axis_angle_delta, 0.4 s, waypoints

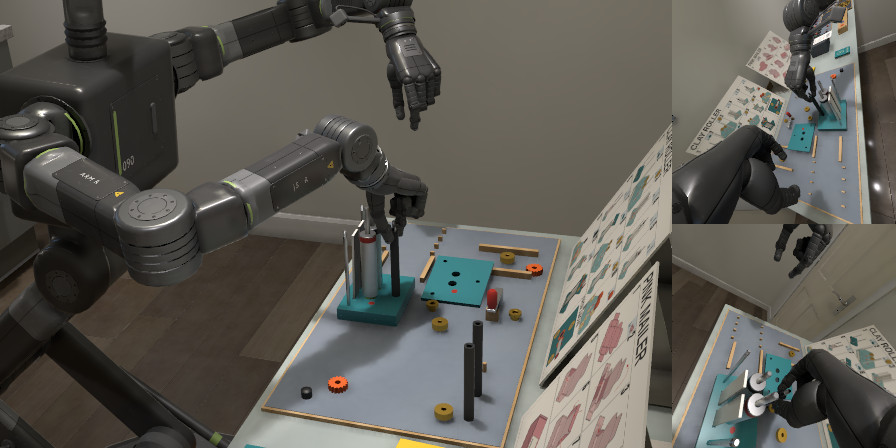R 522 3 146, 3 4 -100, 41 91 5, 2, tips 15 35 124, 16 58 126, 6 45 63, -10 43 56, -22 41 51. L 482 242 245, 0 0 -100, -64 77 0, 24, tips 15 -19 124, 15 -74 126, 6 -43 74, -10 -40 66, -21 -39 60. Base. Camera 895 -1253 821, -31 84 -45, 94 32 -6

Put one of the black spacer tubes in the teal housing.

right position: 0.0 0.0 0.1; rotation: -0.50 0.87 -0.03 0.1; gripper: 0.3; thumb: 0.0 -0.1 0.0; index: 0.0 0.1 0.0; middle: 0.0 0.0 0.0; ring: 0.0 0.0 0.0; little: 0.0 0.0 0.0
left position: 0.0 0.0 0.0; gripper: 2.5; thumb: 0.0 0.0 0.0; index: 0.0 0.0 0.0; middle: 0.0 0.0 -0.1; ring: 0.0 0.0 0.0; little: 0.0 0.0 0.0
base: 0.0 0.0 0.0
